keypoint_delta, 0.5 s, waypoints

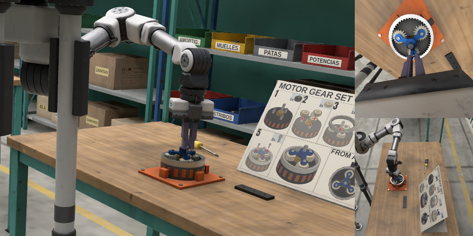R 60 364 1530, 0 100 -1, 96 0 27, 8. Base. Camera 464, 2 19 98, 100 -9 0

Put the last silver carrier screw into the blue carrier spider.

R500504498508500507493499502 B500500500
